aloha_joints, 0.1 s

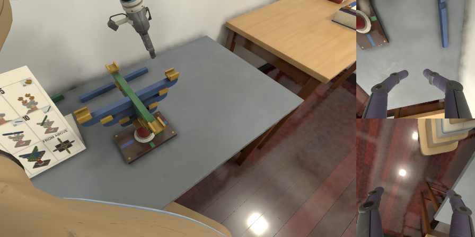R joints 146 49 -127 114 -84 32 68, 339 -365 273, 0 0 -100, 21 98 0, 126, tips 0 -74 146, 0 74 147. L joints 115 25 -123 56 -70 29 -11, 550 327 210, 17 -9 -98, 69 72 5, 30, tips 0 24 146, 0 -23 146. Torso joints 462. Base. Head 23 54. Camera 92 27 561, 53 23 -82, 39 -92 0
[2.008, 0.438, -2.147, 0.984, -1.228, 0.513, -0.187, 0.24, 0.000, 0.024, 0.146, 0.000, -0.023, 0.146, 2.541, 0.859, -2.209, 1.994, -1.462, 0.564, 1.187, 1.00, 0.000, -0.074, 0.146, 0.000, 0.074, 0.147, 0.462, 0.000, 0.000, 0.000, 0.398, 0.951]

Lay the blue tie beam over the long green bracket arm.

[1.953, 0.616, -2.108, 1.116, -1.145, 0.349, -0.145, 0.24, 0.000, 0.024, 0.146, 0.000, -0.023, 0.147, 2.540, 0.858, -2.209, 1.994, -1.462, 0.563, 1.188, 1.00, 0.000, -0.074, 0.146, 0.000, 0.074, 0.147, 0.462, 0.000, 0.000, 0.000, 0.398, 0.951]
